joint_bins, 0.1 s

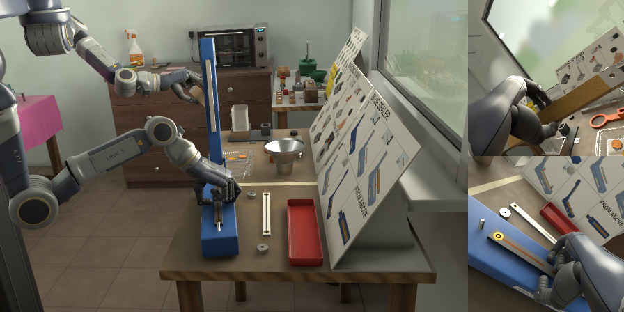R joints -35 12 15 94 -16 -71 21, 494 -69 51, 0 0 -100, 100 -1 0, 15, tips 17 26 107, 17 68 107, 6 43 74, -10 40 66, -22 39 60. L joints 94 85 -134 121 -46 -54 125, 459 378 220, 68 17 -71, -69 -18 -70, 27, tips 15 -25 124, 24 -67 125, 7 -68 125, -10 -43 56, -22 -42 51. Torso joints 635. Base. Camera 511 -1008 554, 3 93 -37, 100 -6 -7

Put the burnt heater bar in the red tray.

128 128 128 128 128 128 128 22 128 128 128 128 128 128 128 128 128 128 128 128 128 128 128 128 128 128 128 128 128 128 33 128 128 128 128 128 128 128 128 128 128 128 128 128 128 128 128 128 128 128
